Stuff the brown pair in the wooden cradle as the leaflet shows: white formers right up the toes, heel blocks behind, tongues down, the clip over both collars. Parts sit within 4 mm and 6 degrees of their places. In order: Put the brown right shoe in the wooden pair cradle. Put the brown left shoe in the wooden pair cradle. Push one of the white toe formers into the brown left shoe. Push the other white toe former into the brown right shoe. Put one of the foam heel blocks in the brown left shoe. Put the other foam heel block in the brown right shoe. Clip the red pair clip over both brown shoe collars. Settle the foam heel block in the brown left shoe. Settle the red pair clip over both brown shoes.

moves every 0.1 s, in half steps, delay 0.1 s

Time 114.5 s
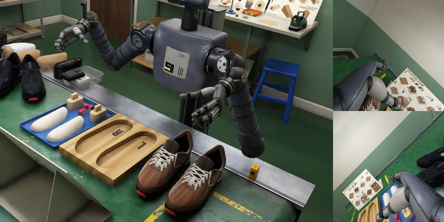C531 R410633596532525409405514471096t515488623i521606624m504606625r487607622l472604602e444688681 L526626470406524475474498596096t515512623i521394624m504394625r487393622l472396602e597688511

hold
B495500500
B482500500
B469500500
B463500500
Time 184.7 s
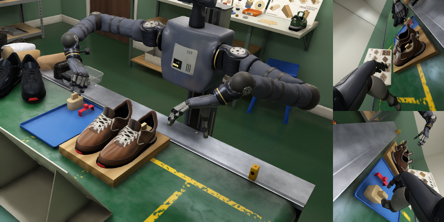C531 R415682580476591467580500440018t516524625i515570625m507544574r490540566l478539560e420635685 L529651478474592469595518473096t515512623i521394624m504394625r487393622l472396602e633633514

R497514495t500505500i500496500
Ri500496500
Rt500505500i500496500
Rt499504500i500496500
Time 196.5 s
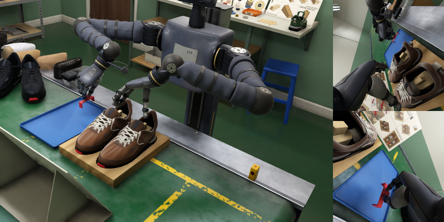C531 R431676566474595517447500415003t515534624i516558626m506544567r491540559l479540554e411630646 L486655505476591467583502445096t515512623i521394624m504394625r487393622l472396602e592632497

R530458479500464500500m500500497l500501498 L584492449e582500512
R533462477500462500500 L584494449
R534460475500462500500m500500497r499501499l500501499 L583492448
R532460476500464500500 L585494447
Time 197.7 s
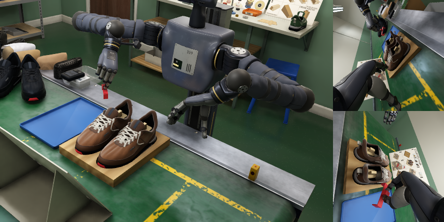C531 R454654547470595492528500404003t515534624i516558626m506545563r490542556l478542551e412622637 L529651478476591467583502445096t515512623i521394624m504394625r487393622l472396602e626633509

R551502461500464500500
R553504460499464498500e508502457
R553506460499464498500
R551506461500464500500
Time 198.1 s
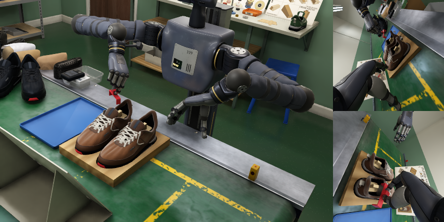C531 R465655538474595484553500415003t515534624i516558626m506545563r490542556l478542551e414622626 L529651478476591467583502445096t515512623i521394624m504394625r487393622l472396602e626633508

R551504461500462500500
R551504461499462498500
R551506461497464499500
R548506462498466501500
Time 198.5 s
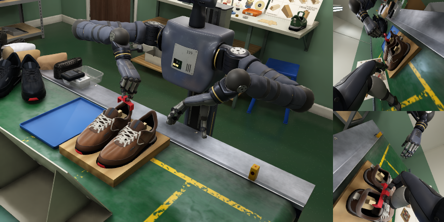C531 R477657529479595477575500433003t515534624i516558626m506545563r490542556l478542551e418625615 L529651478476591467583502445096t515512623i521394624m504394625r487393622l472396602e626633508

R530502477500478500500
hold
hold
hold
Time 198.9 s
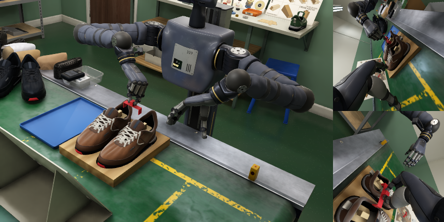C531 R481657526481595475581500441003t515534624i516558626m506545563r490542556l478542551e420626610 L529651478476591467583502445096t515512623i521394624m504394625r487393622l472396602e626633508

hold
hold
Rt502510498i501491497r500501500 L502502499
L502500499
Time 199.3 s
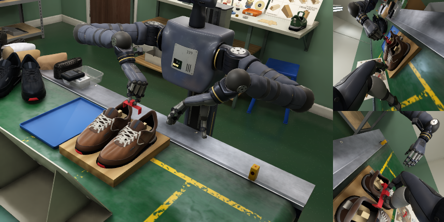C531 R481657526482595475581500441003t515534624i516558626m506545563r490542556l478542551e420626610 L529651478476591467583502445096t515512623i521394624m504394625r487393622l472396602e626633509

hold
hold
hold
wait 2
R500520500e497504504
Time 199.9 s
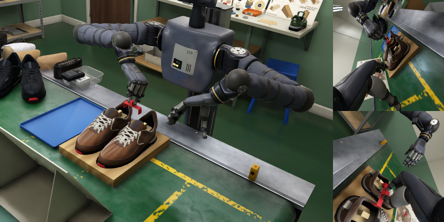C531 R481657526482595475581500441003t516534625i516558626m506545563r490543556l478542551e420626610 L529651478476591467583502445096t515512623i521394624m504394625r487393622l472396602e626633509

R500540500
R500548500
R500544500501500502500
R500536500
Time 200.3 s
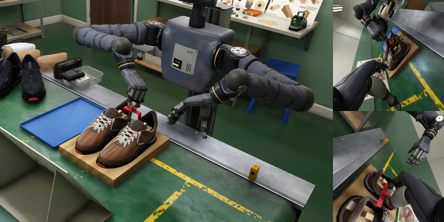C531 R481665526481595475581500441003t516534625i516558626m506545563r490543556l478542551e420630611 L529651478476591467583502445096t515512623i521394624m504394625r487393622l472396602e626633509

R500528500
R500522500
R500518500
hold
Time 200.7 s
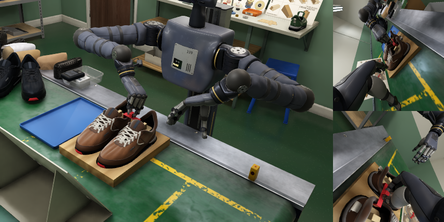C531 R481671526481595476581501441003t516534625i516558626m506545563r490543556l478542551e419633611 L529651478476591467583502445096t515512623i521394624m504394625r487393622l472396602e626633509

hold
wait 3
Rt501505498i501495498
Rt500501500i500499500
Rt500499500i500501500
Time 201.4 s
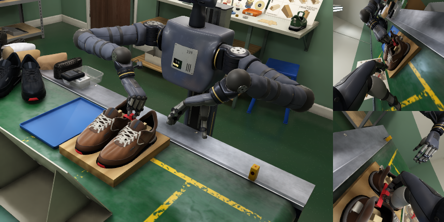C531 R481672526481595476581501441003t516534625i516559626m506545563r490543556l478542551e419633611 L529651478476591467583502445096t515512623i521394624m504394625r487393622l472396602e626633509

Rt500497500i500502500
Rt500496500i499503500
Rt500493500i499507500m500500502r500499502l500499501
Rt500493500i499509500m500499505r500497503l500499503
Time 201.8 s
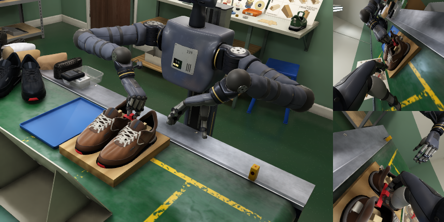C531 R481672526481595476581501441009t516530625i516561626m506545563r490543556l478542551e419633611 L529651478476591467583502445096t515512623i521394624m504394625r487393622l472396602e626633509

R500498500m500498507r500498506l500499504
R500478500m500499504r500499504l501498506
R498456501m500500502r500500503
R494438506m500500502r500500502l500499502
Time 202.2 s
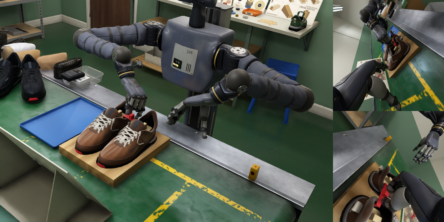C531 R480668526481595476581501441018t516524625i515569626m506544569r490541562l478540556e420631611 L529651478476591467583502445096t515512623i521394624m504394625r487393622l472396602e626633509

R487434514r500500502l500500502e494464515 L501500502
R469444531m500500502r500500502e484468538
R451458547m500500502r500500502
R438466557m500500502r500500502
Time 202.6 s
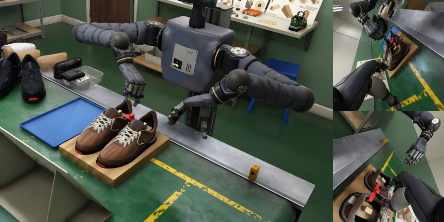C531 R476656530481595475581501441018t516524625i515570626m506544571r490540564l478540559e417625618 L529651478476591467583502445096t515512623i521394624m504394625r487393622l472396602e626633509

R431468561m500500502r500500502l501499501
R431468561m500500502
R433468562
R433468562e489494579
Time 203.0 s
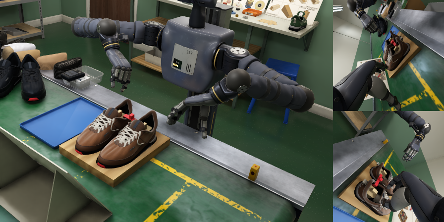C531 R461649544481595475581501441018t516524625i515570626m506543574r490540566l479539560e412625635 L529651478476591467583502445096t515512623i521394624m504394625r487393622l472396602e626633509

R438470557
R460482535
R486494512
hold
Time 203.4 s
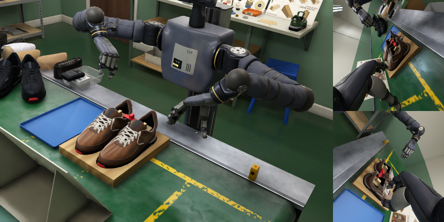C531 R450644554481595475581501441018t516524625i515570626m506543574r490540566l479539560e411625645 L529651478476591467583502445096t515512623i521394624m504394625r487393622l472396602e626633509

hold
hold
hold
hold
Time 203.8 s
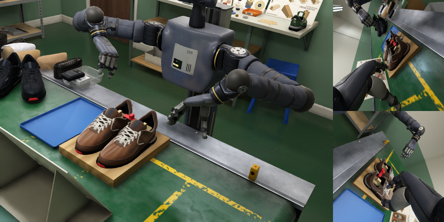C531 R451644553481595476581501441018t516524625i515570626m506543574r490540566l479539560e411625645 L529651478476591467583502445096t515512623i521394624m504394625r487393622l472396602e626633509

hold
hold
hold
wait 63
R531512474496500502500t500503499i500497499
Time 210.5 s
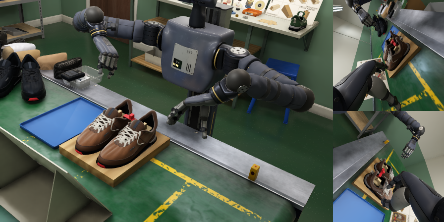C531 R451644553481595476581501441018t516524625i515570626m506543574r490540566l479539560e411625645 L529651478476591467583502445096t515512623i521394624m504394625r487393622l472396602e626633509

R563524449493500504500t500507499i501493499m500500499r500500499l500501499
R577528437492500507500t500504500i500495500m500501500r499500500l500501500
R577526437491500505500t499504500i499496500e513494427
R577526440491500505500t500503499i500497499m499500500l500499500
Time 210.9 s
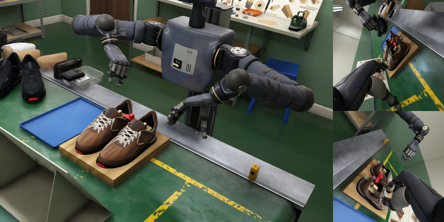C531 R465649541477593471580501441010t516529624i515564626m506544574r490540566l479540560e413624630 L529651478476591467583502445096t515512623i521394624m504394625r487393622l472396602e626633509

R576526443491500505500t500501500i500499500m500500501l500499500
R577526440491500505500t500502499i500497499m500499500r501500500
R576528438489500506500t500505499i501493499m500500497r501500497l501501498
R574528439489500506500t500499500i500501500m499500500r501500500l501500500
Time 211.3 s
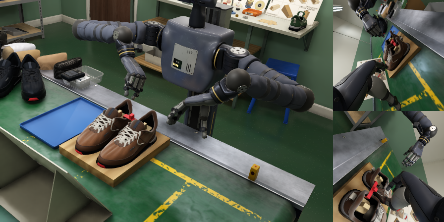C531 R482655527474590466580501441005t515532623i516560624m506543573r490540566l479539559e419624612 L529651478476591467583502445096t515512623i521394624m504394625r487393622l472396602e626633509

R570528444491500505500t500502500i500499500m500501500r500500499e539502429
R552534453493500504500t500497501i499505501m500500502r500500502l500500501e532506446
R531542465
R507552476
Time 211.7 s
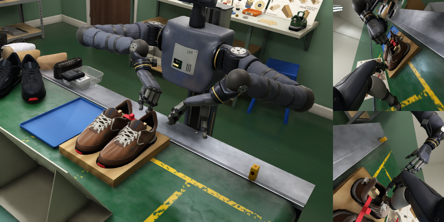C531 R493664516471588462580501441007t515531624i515563625m506544574r490540566l479539560e426626600 L529651478476591467583502445096t515512623i521394624m504394625r487393622l472396602e626633509

R494554485
R493542492
R499530498
R501524502498500501500
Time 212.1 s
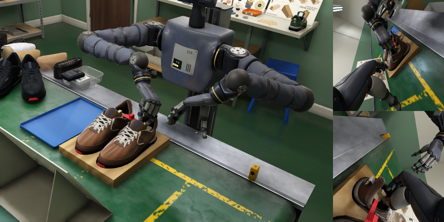C531 R492672514471588462580500441008t515531624i515563625m506544574r490540566l479539560e427632599 L529651478476591467583502445096t515512623i521394624m504394625r487393622l472396602e626633509

R501522502
R498514501
hold
hold
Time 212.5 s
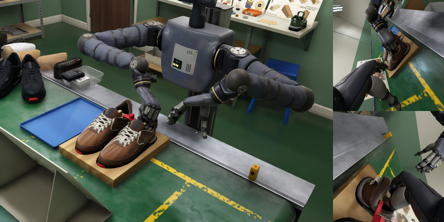C531 R492675515471587461580500441008t515531624i515563625m506544574r490540566l479539560e427634599 L529651478476591467583502445096t515512623i521394624m504394625r487393622l472396602e626633509

hold
hold
hold
R500498500
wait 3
R500498500t500502500i500498500
Rt499505500i500496500
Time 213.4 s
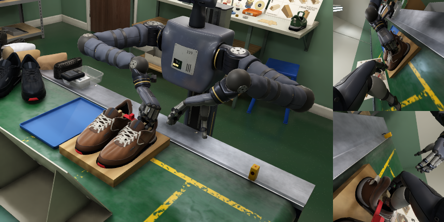C531 R492675515471587461580500441008t515531624i515563625m506544574r490540566l479539560e427634599 L529651478476591467583502445096t515512623i521394624m504394625r487393622l472396602e626633509

Ri500496500
Rt500504500i501496500
Rt501500500i500499500
Rt501504499i501495499m500500499r500500499l500500499
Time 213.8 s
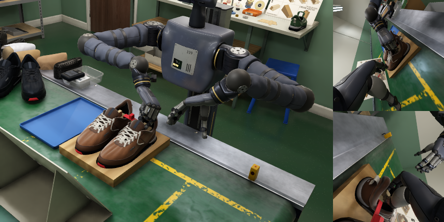C531 R492675514471587461580500440003t515534625i516560626m506544574r490540566l479539560e427634599 L529651478476591467583502445096t515512623i521394624m504394625r487393622l472396602e626633509

Rt501508497i501492497m500500497r500500497l500500497
Rl501500497
R500498500t500509497i501492497m500500497r500500497
R500496500m500500497r500500497l501501498
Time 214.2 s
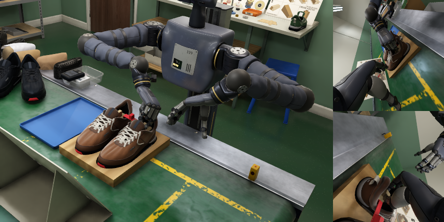C531 R492675514471587461580500441001t515535624i516558625m506544571r491540563l479539557e427634599 L529651478476591467583502445096t515512623i521394624m504394625r487393622l472396602e626633509

Rm500500497l500500498
R500498500t501509498m500500497r500500497l500500498
Rm500500497r499500497l500500498
hold
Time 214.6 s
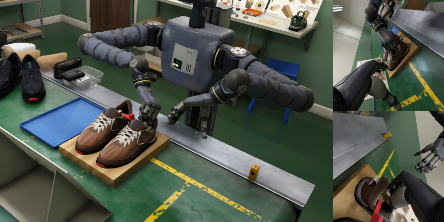C531 R492674514471587461580500440001t515535624i516558625m506544568r490540560l479540554e427634599 L529651478476591467583502445096t515512623i521394624m504394625r487393622l472396602e626633509

Rm500500497r500501497l500501498
hold
Ri501492498m500500497r500501498l500501498
hold
hold
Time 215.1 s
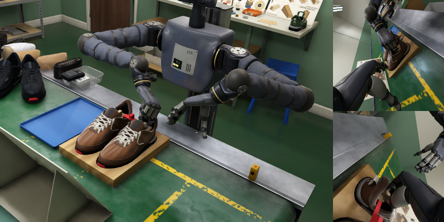C531 R492674514471587461580500441001t515535624i516559625m506544564r490541557l478541551e427634599 L529651478476591467583502445096t515512623i521394624m504394625r487393622l472396602e626633509

R500500504m500501499r500501499l500501499
R502500508
R501504506
R499506503r499502500
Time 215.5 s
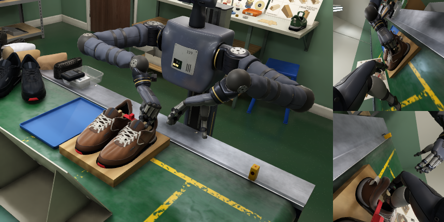C531 R493674515471587461580500441002t515535624i516559626m506545563r490542556l478542551e426634599 L529651478476591467583502445096t515512623i521394624m504394625r487393622l472396602e626633509

hold
R500502500
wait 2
Rt502507498i501493498
R500500500t500502499i500497499
Rt500499500i500501500
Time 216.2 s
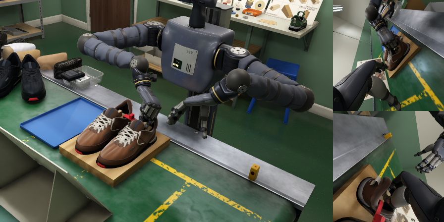C531 R493675516471587461580500440002t515535624i516559625m506545563r490543556l478542551e426634599 L529651478476591467583502445096t515512623i521394624m504394625r487393622l472396602e626633509

R500502500t500498500i500502500
Rt500497500i500504500
R500496500
R500478500t500498500m500500501r500499501l500500501
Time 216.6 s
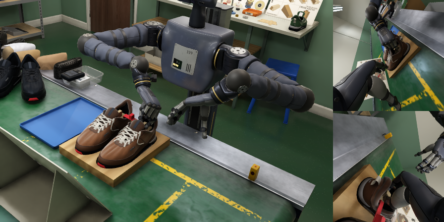C531 R493675516471587461580500441006t514532624i516562625m506545563r490543556l478542551e426634599 L529651478476591467583502445096t515512623i521394624m504394625r487393622l472396602e626633509

R500460500m500498504r500498503l500498504
R505448504m500497505r501496505l500499503
R505438509m500500505r500498506l500499504e499458503
R495438521t501499500m500500504r500500504
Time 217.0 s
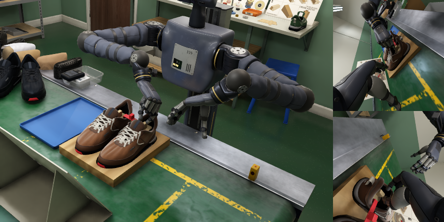C531 R493666516471587461580500441007t514531624i516563626m506543567r490540560l478541554e426628599 L529651478476591467583502445096t515512623i521394624m504394625r487393622l472396602e626633509

R479442532r500501503l501498504
R453456544m500500502r500500502
R431470554m500500502r500500502l501499503
R421480559m500500502r500500502
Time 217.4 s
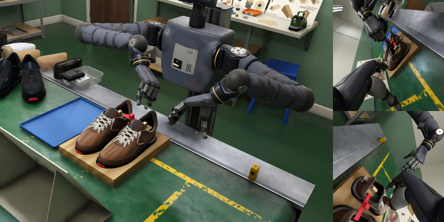C531 R486655524471587461580500440008t515530624i516563626m506543570r490540564l478539558e420623610 L529651478476591467583502445096t515512623i521394624m504394625r487393622l472396602e626633509

R419482560m500500502
R419484560m500500502e468502595
R418484559m500500502e475502596
R420482558e481504595 Le500494500
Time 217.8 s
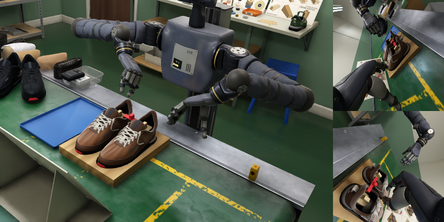C531 R469651537471587461580500441008t515530624i516563626m507543573r490541566l479539559e413624631 L529651478476591467583502445096t515512623i521394624m504394625r487393622l472396602e626633509

R418482559e487506594
R419482560 L500498500500500500500
R426484556
R453490535
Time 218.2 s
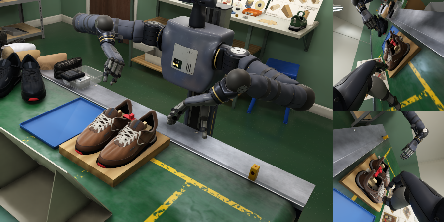C531 R451647550471587460580500441008t515530624i516563626m507543574r490541566l479539559e411626651 L529651478476591467583502445096t515512623i521394624m504394625r487393622l472396602e627632509

hold
hold
hold
hold
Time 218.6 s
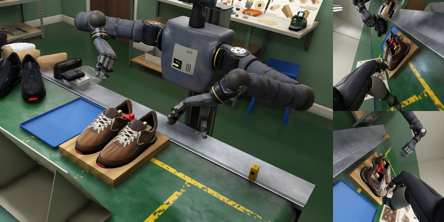C531 R447646553471587461580500441008t515530624i516563626m507543574r490541566l479539559e411627653 L529651478476591467583502445096t515512623i521394624m504394625r487393622l472396602e627632509

hold
hold
hold
hold
